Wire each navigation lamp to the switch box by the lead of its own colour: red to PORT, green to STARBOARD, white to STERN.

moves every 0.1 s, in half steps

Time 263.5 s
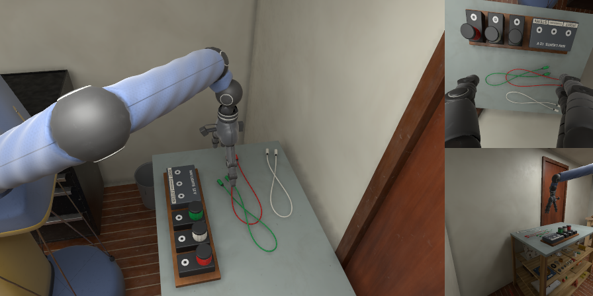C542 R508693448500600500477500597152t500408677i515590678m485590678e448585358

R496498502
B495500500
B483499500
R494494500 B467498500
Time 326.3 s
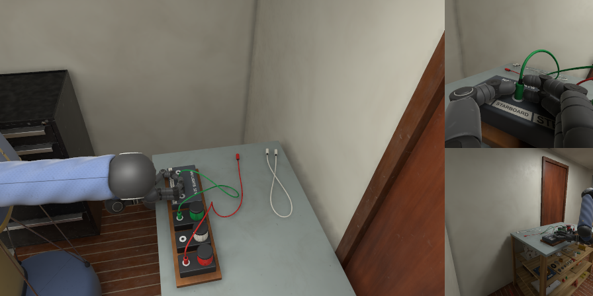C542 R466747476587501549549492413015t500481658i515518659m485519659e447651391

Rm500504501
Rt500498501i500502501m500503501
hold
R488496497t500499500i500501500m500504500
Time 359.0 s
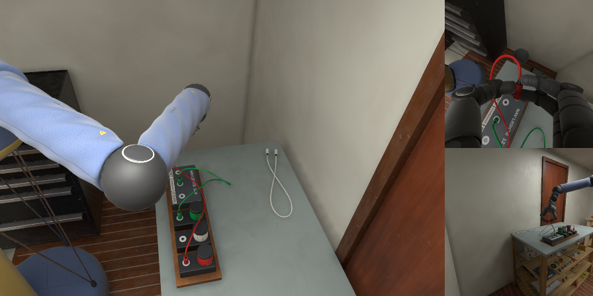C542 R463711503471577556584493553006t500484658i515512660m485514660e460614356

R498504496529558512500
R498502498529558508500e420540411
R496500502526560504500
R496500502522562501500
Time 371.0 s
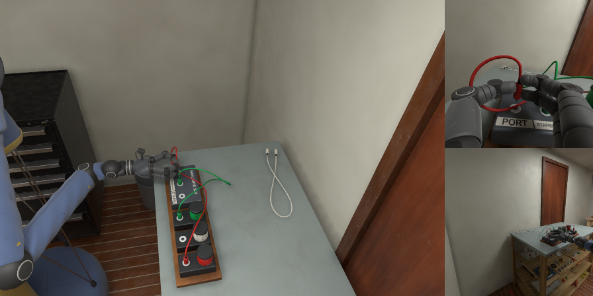C542 R463740491599502517517490402006t500484658i515512660m485514660e351731372

R500498500
R502496500
R506494502
R514492503500504498500
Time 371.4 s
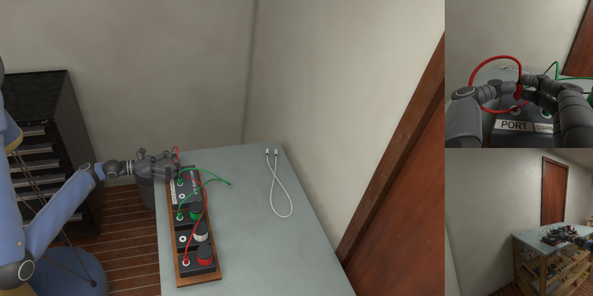C542 R464740491598502517517490402006t500484658i515512660m485514660e352731372

R524490504500510498500
R528494506500518500500
R526502506502530500500
R512510505502538500500
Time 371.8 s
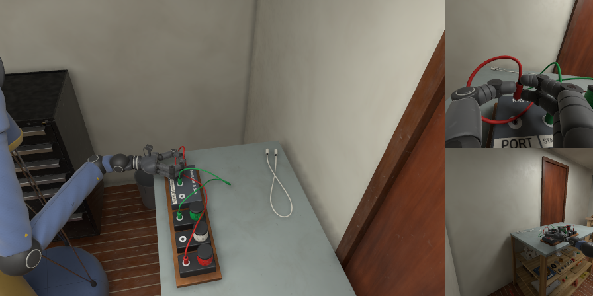C542 R471740491600501501501491400006t500484658i515512660m485514660e350737385

R490510503500538500500e427544641
R470506500500532500500e410530622
R464502494500522500500e419514582
R470498494e447504542
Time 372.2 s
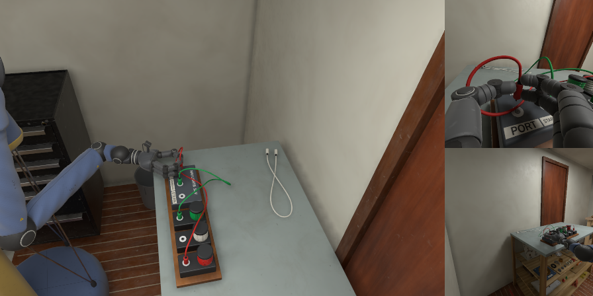C542 R466742490598501481482491402006t500484658i515512660m485514660e334744409

R480496495502504500500
R488496497
hold
R496498500
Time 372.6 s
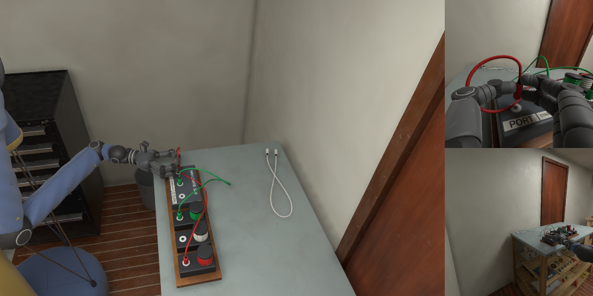C542 R464741490598501481481491402006t500484658i515512660m485514660e330744411

hold
hold
hold
R504494504
R515492509
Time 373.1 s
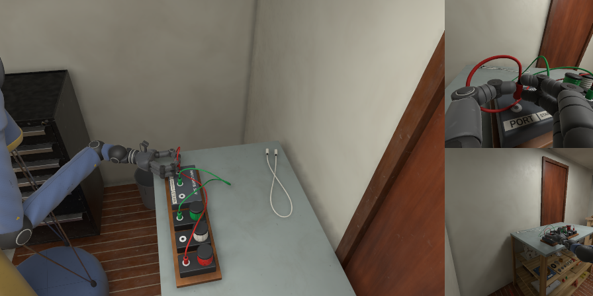C542 R464741490598501481481491402006t500484658i515512660m485514660e330744411

R525492514
R531494518e510504531
R529498518e506504532
R523502516
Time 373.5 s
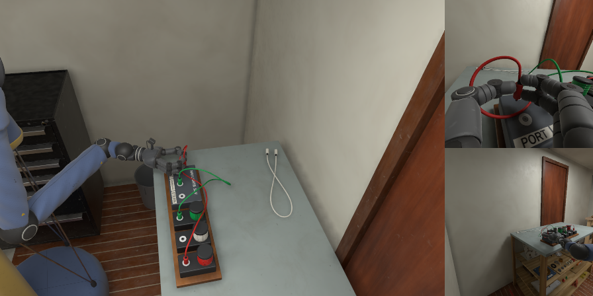C542 R470741493598501480481491402006t500484658i515512660m485514660e332745417

R517506509
R508510503
R500510500
R494506498
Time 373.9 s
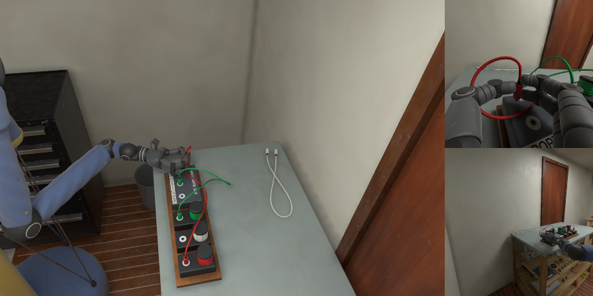C542 R473743495598501480481491402006t500484658i515512660m485514660e334745419

R485502493
R477500488
R469498484e500496472
R467498482e504496468
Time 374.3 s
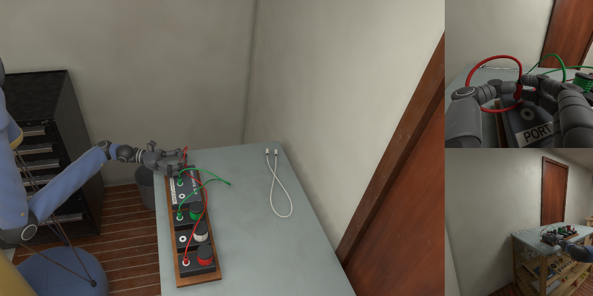C542 R469744493598501481481491402006t500484658i515512660m485514660e332745415

R471496482
R473498486
R475496490
R480498493
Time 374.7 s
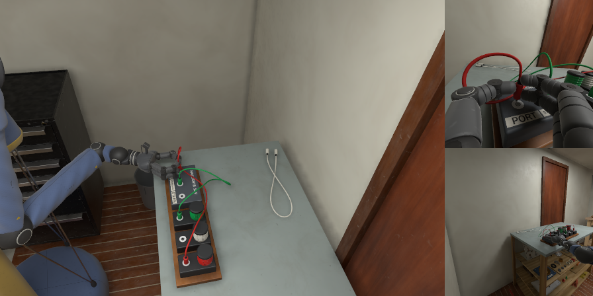C542 R464744490598501481481491402006t500484658i515512660m485514660e330744411

hold
R496498498498500498500
R498496498
hold
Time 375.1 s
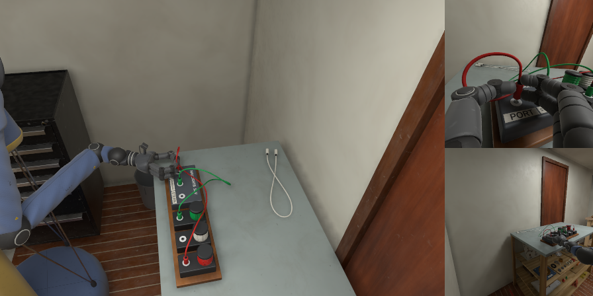C542 R463744490598501481481491402006t500484658i515512660m485514660e329743410

hold
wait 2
R498498498502500500500
hold
R498500498
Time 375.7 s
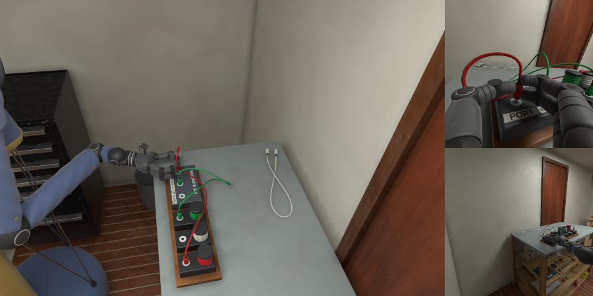C542 R463744490598501481481491402006t500484658i515512660m485514660e329743410

R498502500
R498502500
R500502498
R502502498
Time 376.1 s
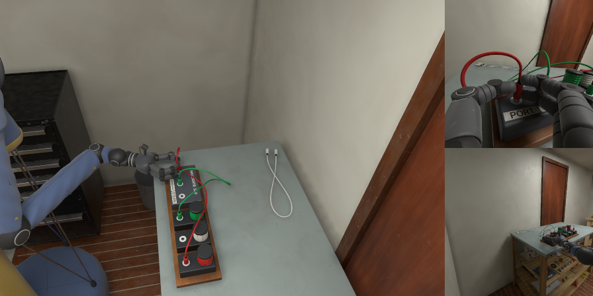C542 R463745490598501481481491402006t500484658i515512660m485514660e329743410

R502502498
R500502498
R498502498
R496502500
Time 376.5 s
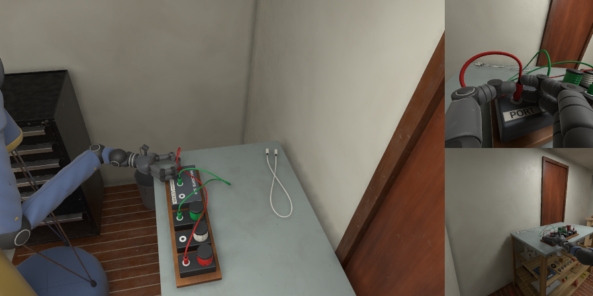C542 R463746490598501481481491402006t500484658i515512660m485514660e329743410

hold
R498500498
hold
hold
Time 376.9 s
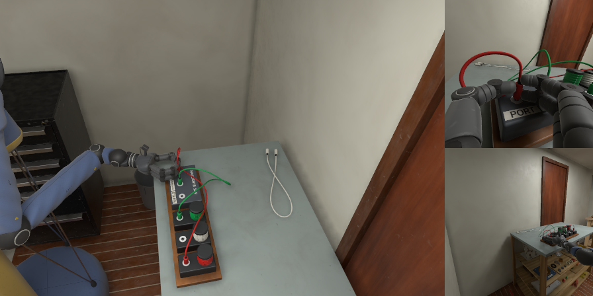C542 R463746490598501481481491402006t500484658i515512660m485514660e329743410

R498504498t500518489i500485492m500483492
R498508498t500520487i500483490m500481490
R498510498t500521487
R498512498t500521486m500481489
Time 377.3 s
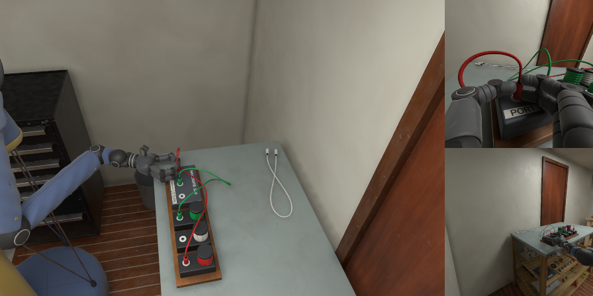C542 R463747490598501481481492402005t500485658i515511660m485513660e329743411

R498514500
R498512500
R498512498
hold
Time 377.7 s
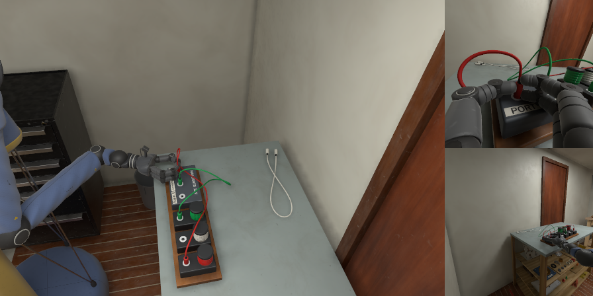C542 R463748490598501481481492402005t500485658i515511660m485514660e329743411

R496506498
R496500500
R496500500
R496500500500500500500
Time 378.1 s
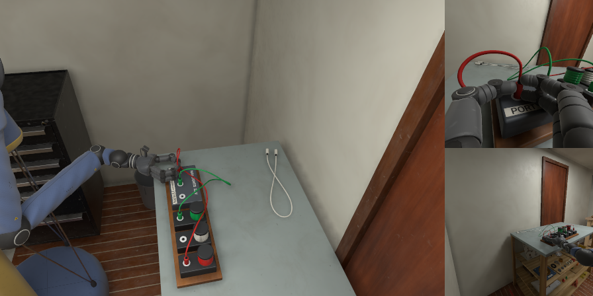C542 R463748489598501481481492402005t500485658i515511660m485514660e328744411

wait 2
Rt500519488i500485491m500482490
Rt500509494i500494496m500492495
Rt500498499i500504499m500502498
Rt500494500i500508500m500506499
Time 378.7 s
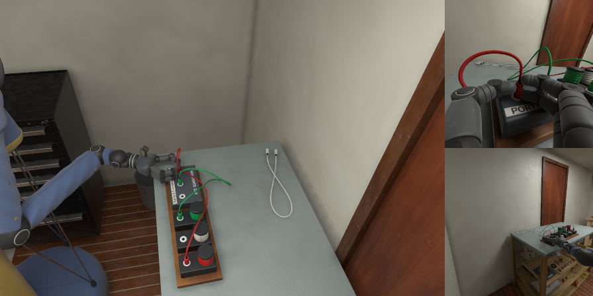C542 R463748490598501481481492402009t500483658i515514659m485516660e328743411

Rt500493501i500508501m500506500
Rt500494501i500506501m500505500
Rt500498501m500504501
Ri500501500
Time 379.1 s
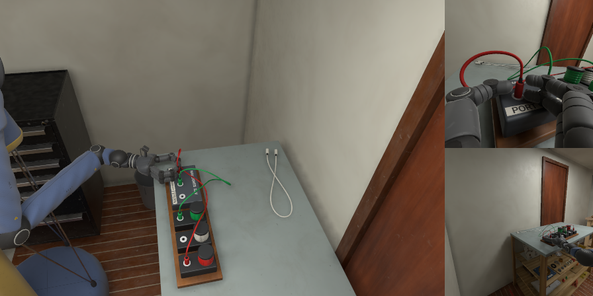C542 R463748490598501481481491402020t500478659i515520660m485520660e328743411

R496498498500496500500t500499500i500501500m500504501
R492496499500488504500t500499500m500504500
R488492499500478506500e491482426
R484490497500468506500e497474398
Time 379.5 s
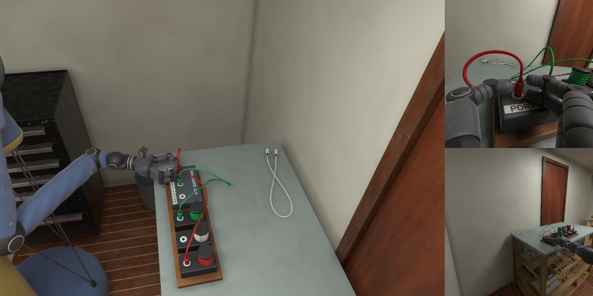C542 R462747490600504491492491401023t500477659i515521660m485524660e328742403

R480488497501460508500m500499500e517462367
R478484497501454510500m500497500e543446339
R476480498499450510500e562428323
R476476498499446510500e554414326
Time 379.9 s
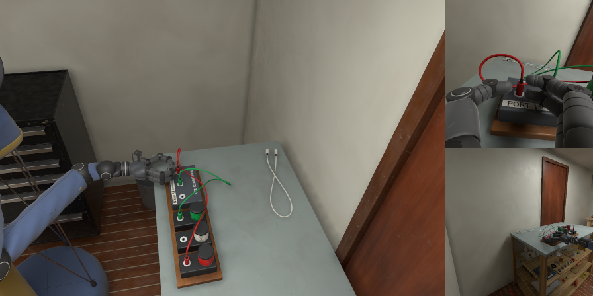C542 R458745490596512524525491404023t500477659i515521660m485522660e334732373

R474470498499444510500e539404335
R472458496497442508500e536394345
R476436496498452502500t500492500i500508500m500508500e541400371
R487410493504468496500e544420407
